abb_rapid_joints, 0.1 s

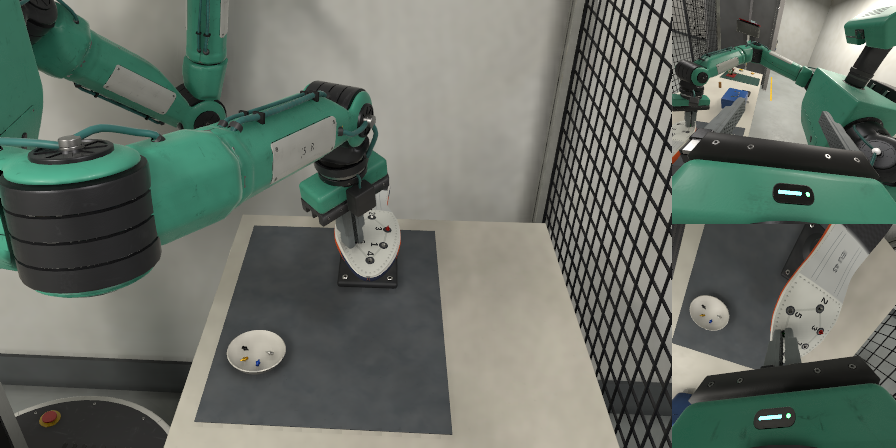R joints 98 21 -104 90 97 -67 117, 630 -7 172, 9 19 -98, 75 63 20, 4. L joints 36 32 24 130 -46 91 -3, 337 248 483, -10 -99 -7, -99 10 11, 110. Torso joints 640. Camera 670 -768 713, -7 82 -56, 100 7 -1
T_ROB_R: MoveAbsJ [97.8,21.1,-103.7,89.9,96.8,-66.7,116.5], vmax, fine, tool0;
T_ROB_R: g_MoveTo 4.5;
T_ROB_L: MoveAbsJ [35.8,31.7,24.1,129.8,-45.9,91.0,-3.3], vmax, fine, tool0;
T_ROB_L: g_MoveTo 110.0;
Set_torso [640.0];

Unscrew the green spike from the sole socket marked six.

T_ROB_R: MoveAbsJ [96.5,21.3,-102.1,90.1,95.1,-67.8,90.0], vmax, fine, tool0;
T_ROB_R: g_MoveTo 0.5;
T_ROB_L: MoveAbsJ [35.4,31.5,24.3,129.9,-45.9,91.1,-3.5], vmax, fine, tool0;
Set_torso [642.6];
